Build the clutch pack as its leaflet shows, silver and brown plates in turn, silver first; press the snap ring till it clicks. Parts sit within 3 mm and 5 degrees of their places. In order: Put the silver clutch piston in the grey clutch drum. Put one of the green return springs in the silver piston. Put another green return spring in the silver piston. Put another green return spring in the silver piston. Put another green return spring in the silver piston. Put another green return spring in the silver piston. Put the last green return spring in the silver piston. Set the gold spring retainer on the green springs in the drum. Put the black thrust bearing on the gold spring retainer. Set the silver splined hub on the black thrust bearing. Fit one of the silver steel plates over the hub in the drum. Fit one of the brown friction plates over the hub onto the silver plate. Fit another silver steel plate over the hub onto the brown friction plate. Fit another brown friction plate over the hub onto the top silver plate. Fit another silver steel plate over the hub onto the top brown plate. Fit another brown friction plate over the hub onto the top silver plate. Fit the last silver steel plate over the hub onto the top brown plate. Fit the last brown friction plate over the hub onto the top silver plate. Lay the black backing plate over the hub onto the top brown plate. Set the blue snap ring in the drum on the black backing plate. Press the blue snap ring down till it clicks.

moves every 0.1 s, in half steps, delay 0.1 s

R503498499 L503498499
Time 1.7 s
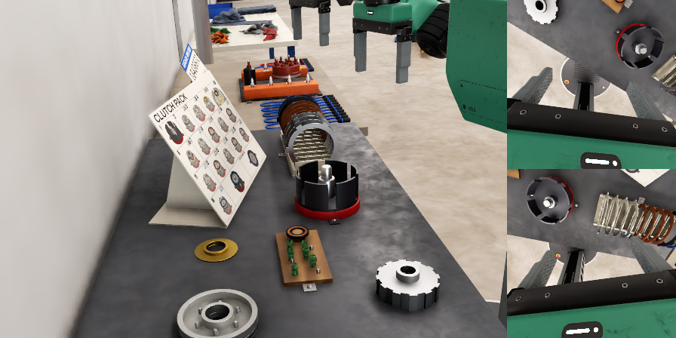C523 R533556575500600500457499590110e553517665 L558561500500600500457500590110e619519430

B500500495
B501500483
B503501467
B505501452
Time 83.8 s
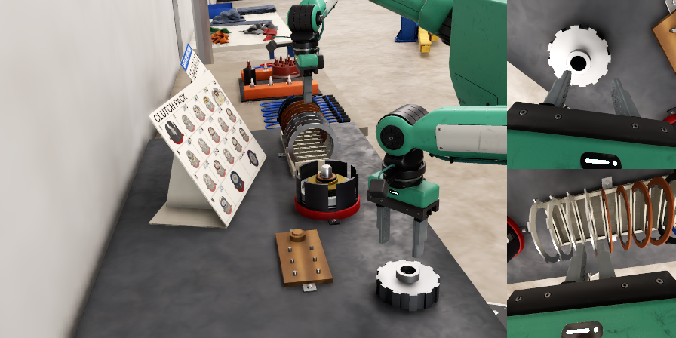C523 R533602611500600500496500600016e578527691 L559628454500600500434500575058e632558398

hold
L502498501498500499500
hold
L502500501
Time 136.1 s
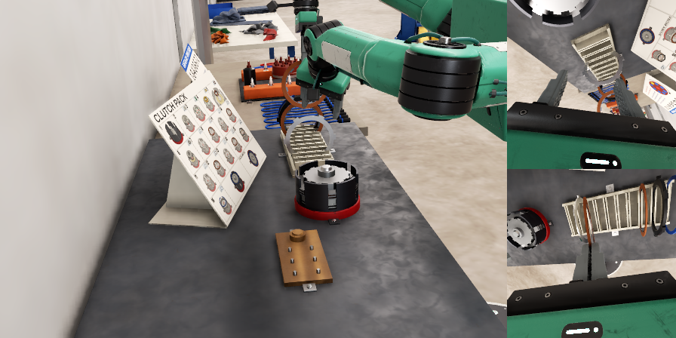C523 R534579617493597476498524597002e595532705 L537593560499582558414470541068e567549439

R512508411464504510500 L501472520522494500500
R512506411462506509500 L501484509511496498500
R514506411464506510500e486514497 L503494503504498500500
R514506413464504510500e483512494
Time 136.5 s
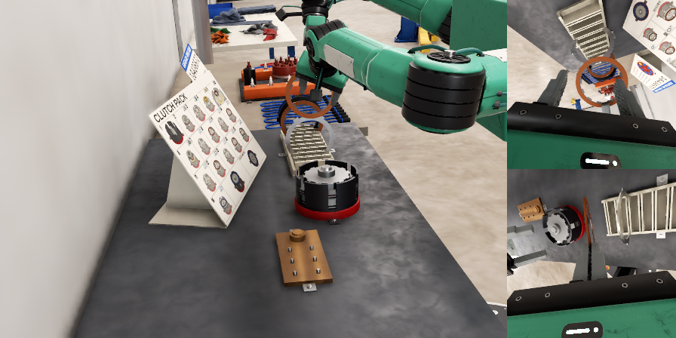C523 R536581598485587452499548588002e592536705 L536587565497571570412465532068e568553437

R513506415466504511500e476514489
R511504431471504508500e478514490
R508500450478502507500e484508492
R505500474
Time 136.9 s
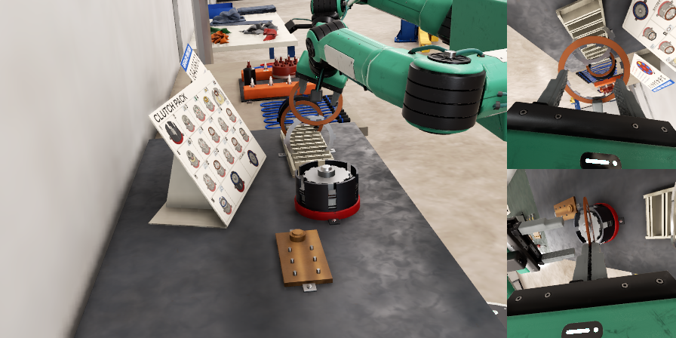C523 R538582582478572434498567574002e589538703 L536587565497571571412465531068e568553437

R505498491496500500500
hold
hold
hold
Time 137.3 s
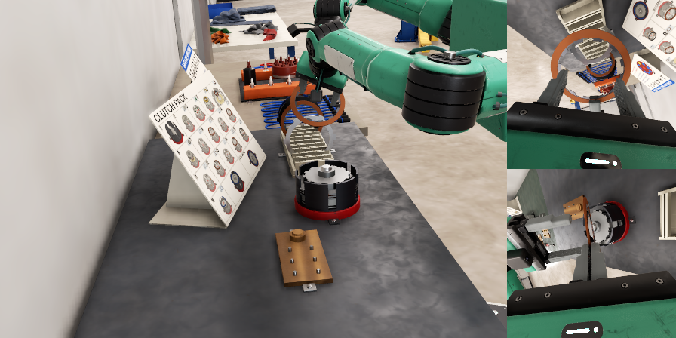C523 R539582579478569431497571571002e588538703 L536587565497571571412465531068e568553437

hold
L503500499
L502500501
R503498499499500502500
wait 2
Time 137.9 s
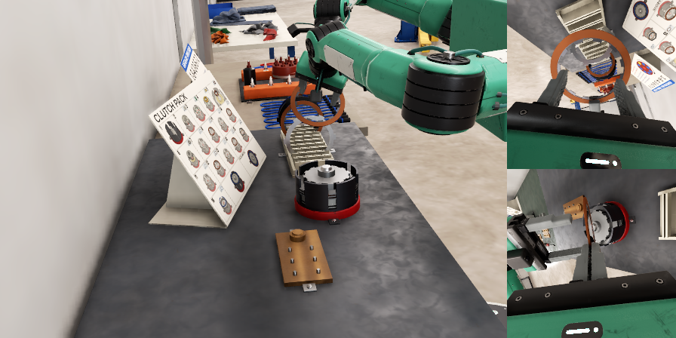C523 R539582579477568431497571571002e588538703 L536587565497571571412465531068e568553437

L504506506
L503514514
L502520522
L502524524500502500500
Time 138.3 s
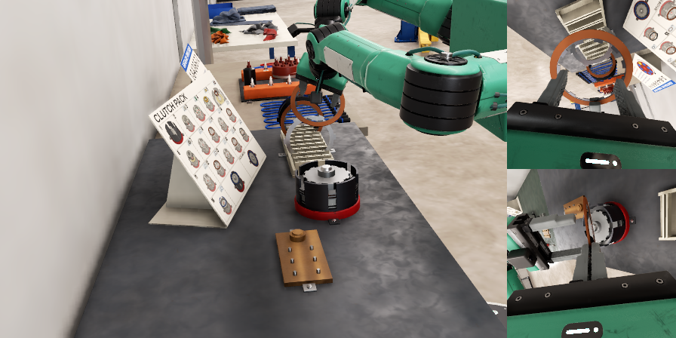C523 R539582579477568431497571571002e588539703 L537589566497571571412464531068e567554439

L503520520
L504512512502500501516
L502504505
hold
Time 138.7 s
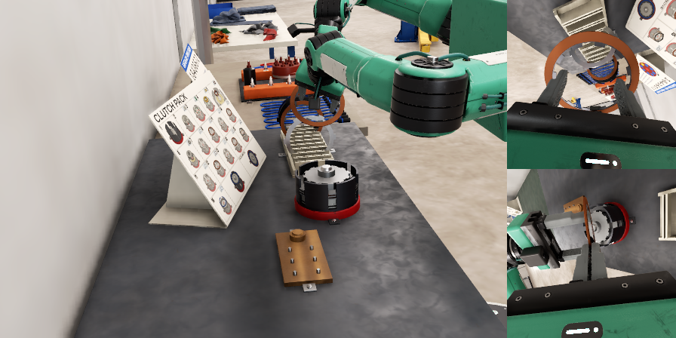C523 R538582579477568431497571571002e588539703 L536593571497571571412465532079e564556442

hold
hold
hold
R501498498500500500514
hold
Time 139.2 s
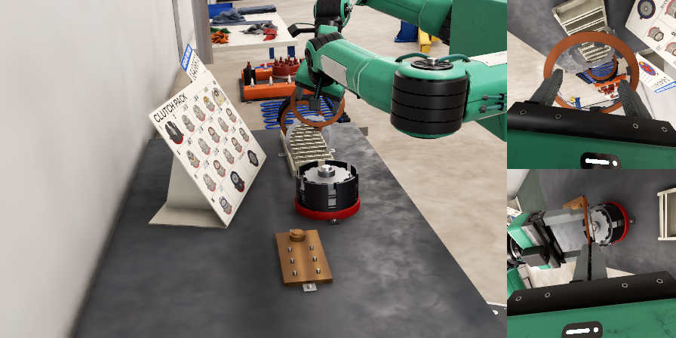C523 R539582579477569431497570571002e588538703 L536593571497570571412464532081e564556442

R503498497
hold
R505490508 L503502493496502500500
R510476525 L503510482487504501500
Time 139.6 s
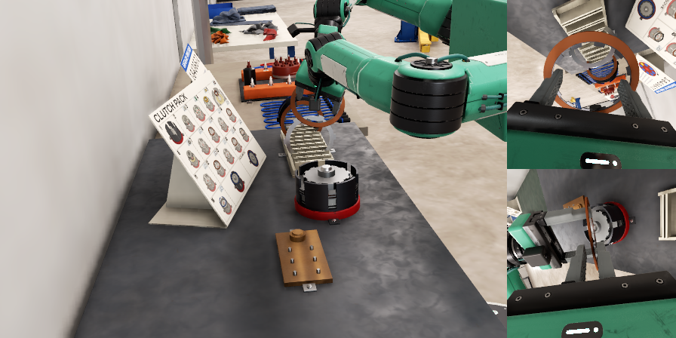C523 R539582579477569431497570571016e588538702 L536593571497571571412464532081e564556442

R512476537507500498500 L505520470478506502500
R507494537517498496500 L506530457469510503500
R499516532526496493500 L505536448464512504500
R492532527531496490500 L502538445463512503500
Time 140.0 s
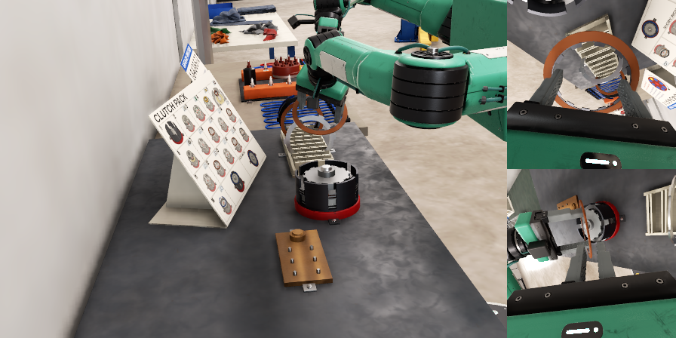C523 R540580586479574436498565576016e592539705 L537599564499582557415470543081e564553443

R489540524534496489500e468472473 L502540443463512503500e495470513
R491540524536496490500 L502536443462512505500
R493538525535496492500 L504534444462512505500
R493540525535496492500 L504534444463510503500
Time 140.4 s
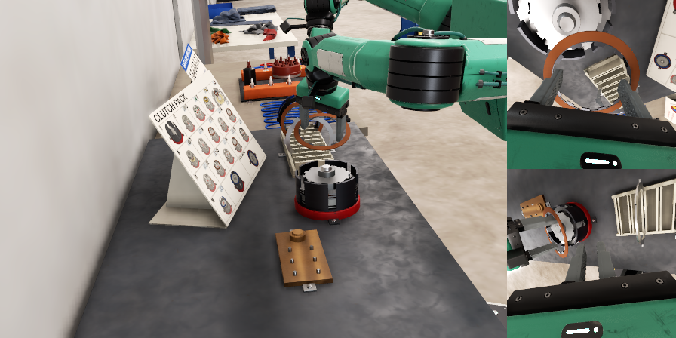C523 R537588592487589456499544590016e587534701 L537607552501595533420481557081e564547445

R490540526536494490500 L503536448463510503500
R490538526536494490500 L502536449464510504500
R492538527534496489500e462478458 L501538458471510504500
R493538525533496491500e462478454 L502540471480506501500
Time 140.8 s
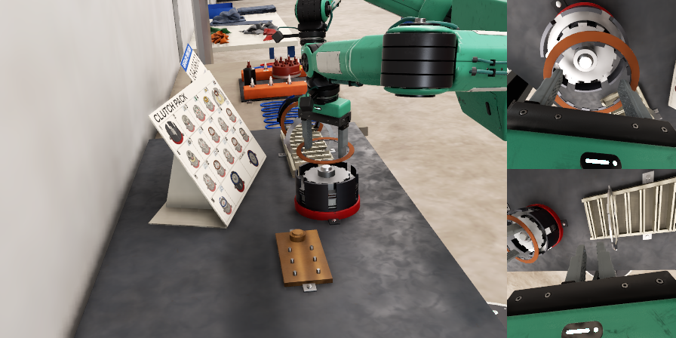C523 R535597598494598479497521598016e579530693 L537615542501600507425496566081e562543449

R492530522531496492500 L504538484489504500500
R494522517524496494500 L503532493496502500500
R498512510514498497500 L503522499
R502504505506500500500
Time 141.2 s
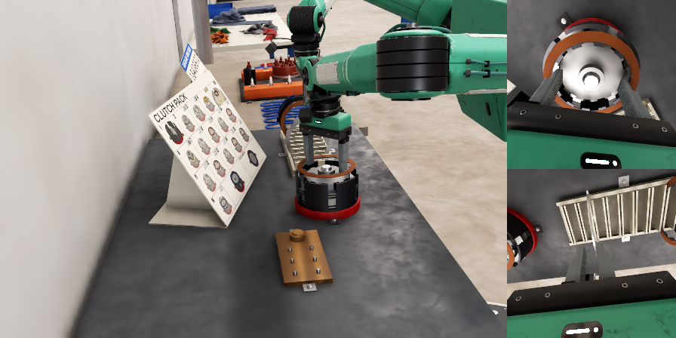C523 R533603602500600498495502600016e573527686 L537623539500600500427500568081e561545451

R502500501
R503498499
hold
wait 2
L501496498
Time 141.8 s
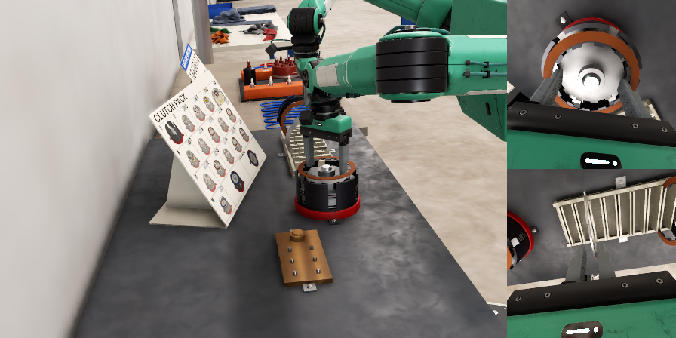C523 R533603603500600500496500600016e572526685 L537624539500600500427500568081e560546451

hold
hold
hold
R503512499 L503502499
R503526499 L503506499e499498504
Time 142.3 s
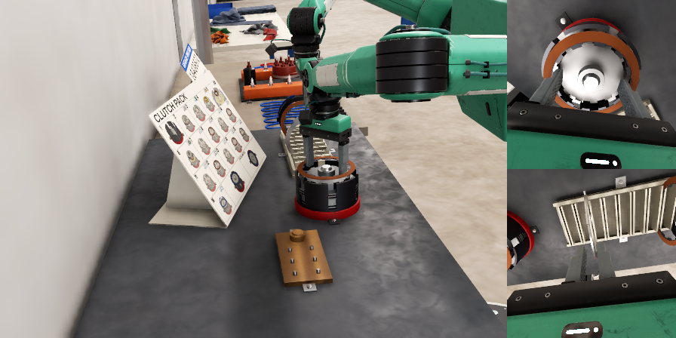C523 R533603603500600500496500600016e572526685 L537624539500600500427500568081e560546451

R503536499 L503510499500498500500
R503536499 L501508498
R503530499 L503506499
R503520499 L503502499
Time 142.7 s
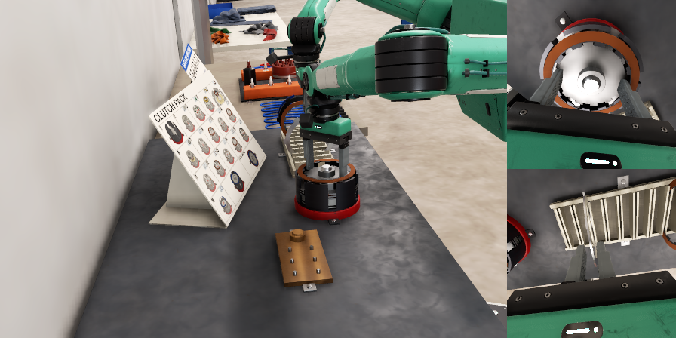C523 R533610603500600500496500600016e571529684 L537626539500600500426500567081e560546451

R503508499 L503500499
hold
hold
hold
L503500499
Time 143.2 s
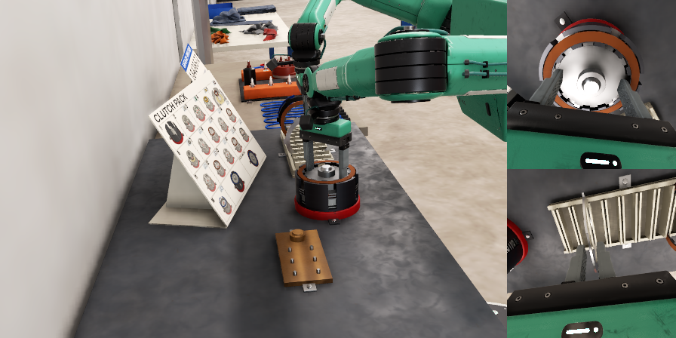C523 R533613603500600500496500600016e570531684 L537626539500600500426500567081e560546451

hold
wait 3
L502498501
hold
hold
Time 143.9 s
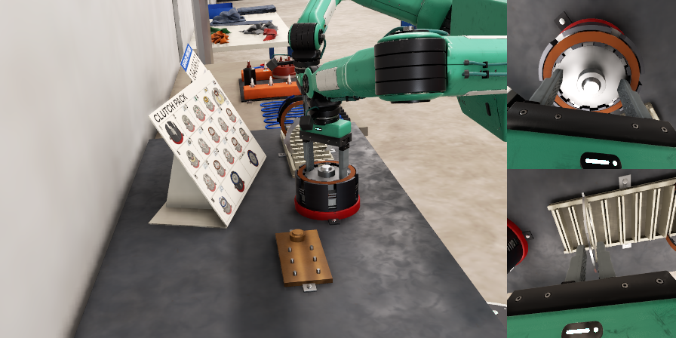C523 R533613603500600500496500600016e570531684 L537626539500600500426500567081e560546451

hold
R503500499500500500484 L503498499500500500490
hold
hold
hold
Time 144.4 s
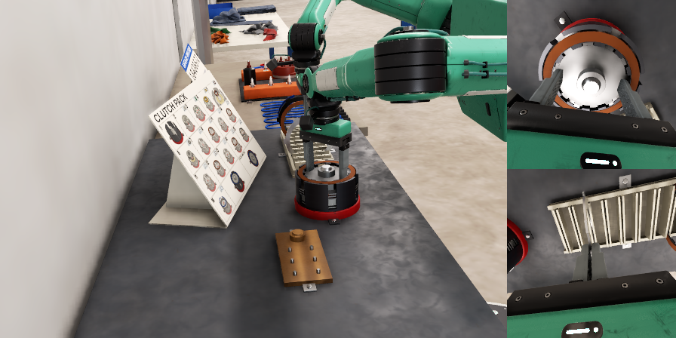C523 R533613603500600500496500600003e570531684 L537626539500600500426500567081e560546452

hold
hold
hold
hold
R503486499e500490496 L503476499
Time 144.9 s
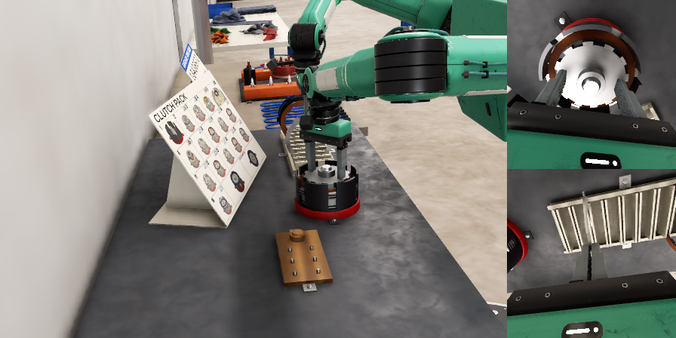C523 R533613603500600500496500600003e570531684 L537626539500600500426500567071e560546452

R503470499 L502452501
R503442499 L503430508506498500500
R503424499 L505426515513496499506
R504422491493500502500 L503434527524494498500
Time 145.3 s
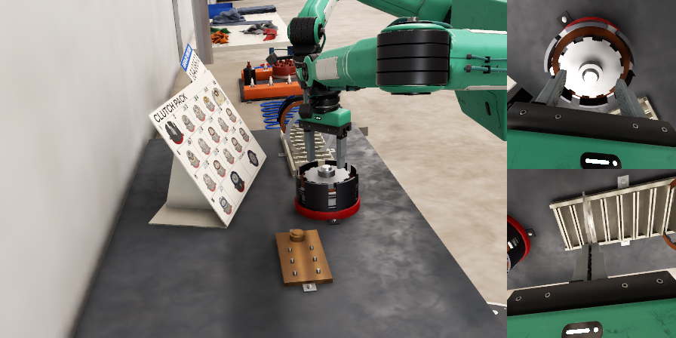C523 R533607603500600500496500600003e571528684 L537618540500600501426499567071e561542451

R505434481483502504500e522486515 L504450536531490497500
R507454471474504507500 L502458539536488496500
R511470466469504510500 L502456541536488496500
R512478462466504511500 L501456543537488497500
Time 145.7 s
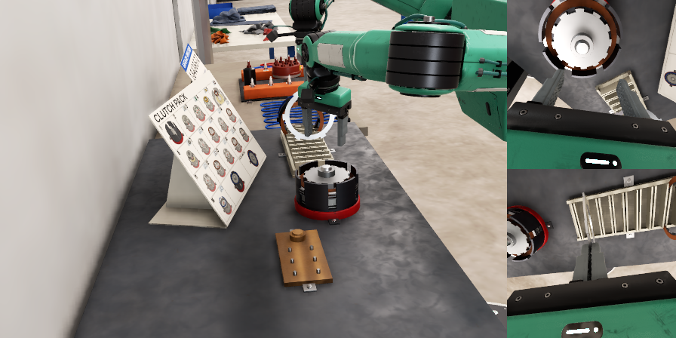C523 R533594599497599489497511599003e576525688 L537606546501598522421487560077e564543445

R510480461464506510500 L501456543537488497500
R510480461464506510500 L502456541537488497500e510520480
R510478461464504510500 L502454541537490497500
R512476462464504510500e521524525 L502456539537490499500
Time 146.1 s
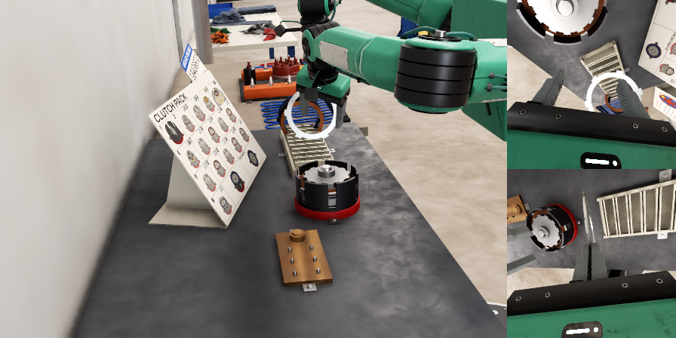C523 R535590591489593465499536593003e581531695 L537597556500588547416475548077e566547441

R512474462464504510500e521524525 L502456539535488498500
R510474461464504510500e517528523 L501462530529490498500
R510476463464504510500e514526518 L501474520520494497500
R509480471471504508500 L500486511513498499500
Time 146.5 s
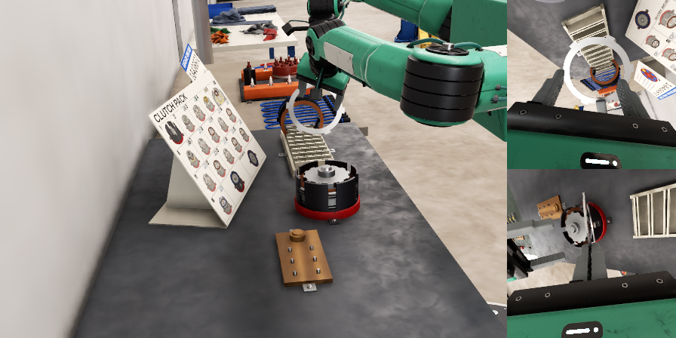C523 R537585583482580442498558581003e586536700 L537589564497575567413466534077e568551438

R508484479479504505500 L503494503
hold
R504496495496500500500
hold
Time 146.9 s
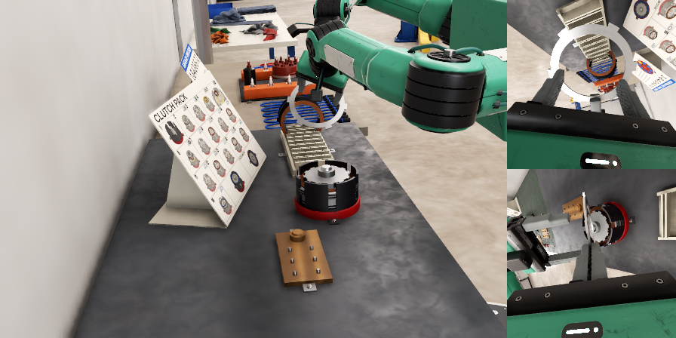C523 R538582579477569431497570571003e588539702 L537587565497571571412465532077e568552437

R503498499499500502500
hold
hold
hold
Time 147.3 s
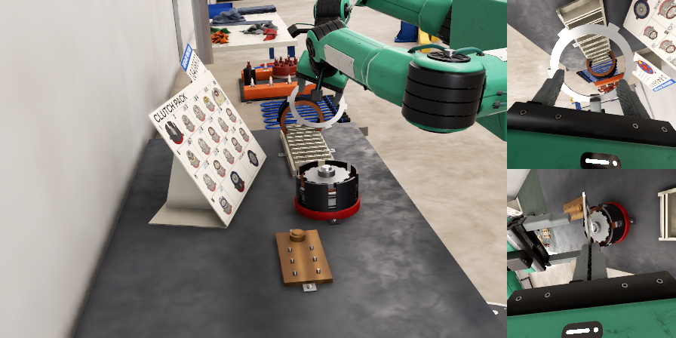C523 R538582579477568431497571571003e588539703 L537587565497571571412465532077e568552437

hold
L502500501
L504500501
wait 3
L500506504
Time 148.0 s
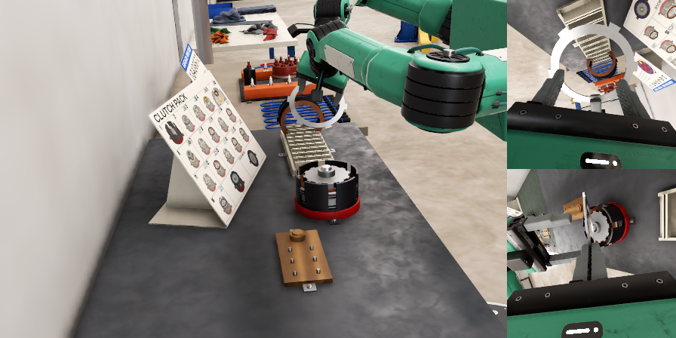C523 R538582579477568431497571571003e588539703 L537587565497571571412465532077e568553438

L500514511
L499524519
L500526522
L501520520
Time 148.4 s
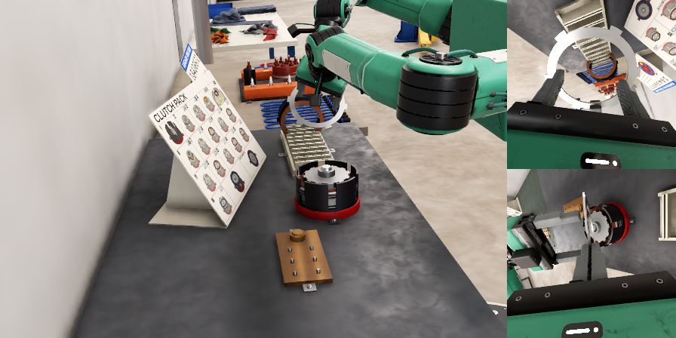C523 R538582579477568431497571571003e588539703 L536591568497571571412465532077e566554440

L502512511500500500516
L502506505
hold
hold
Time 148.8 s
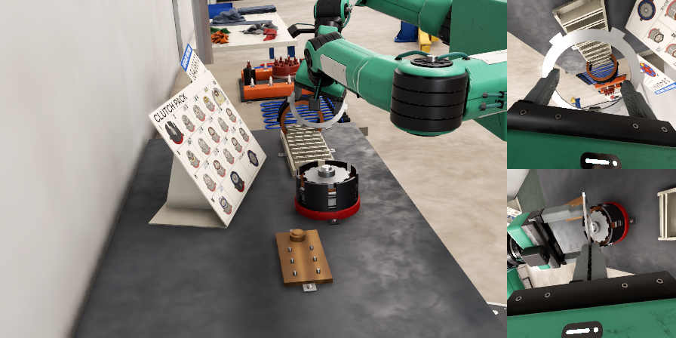C523 R539583579477569431497571571003e588539703 L536593571497571571412465532090e564555442

hold
hold
R503496499500500500513
hold
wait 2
